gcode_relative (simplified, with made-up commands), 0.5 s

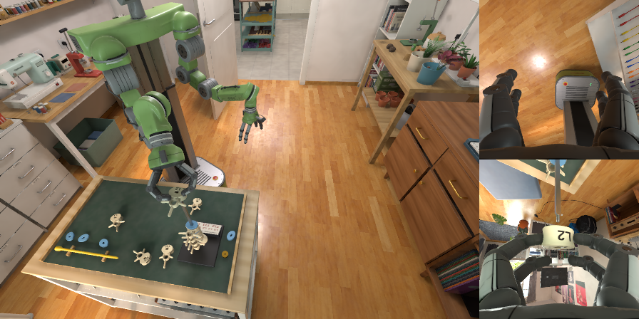R 688 -418 382, 59 -38 -72, 54 84 0, 38, tips 19 -27 132, 18 27 131, -18 21 129, -18 -21 129. L 469 195 94, 0 0 -100, 0 -100 0, 126, tips 18 74 147, 18 -74 147, -18 -74 147, -18 74 147. Base. Camera 1051 -551 877, -47 51 -72, 77 63 -6

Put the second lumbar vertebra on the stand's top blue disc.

T1 G91 G1 X-2.1 Y1.0 Z-26.2 A-2.7 B-3.4 C1.7 S23.2
T1 M100 (index) 0.0 2.7 0.8
T1 M100 (middle) 0.0 1.7 0.5
T1 M100 (ring) 0.0 -1.7 0.5
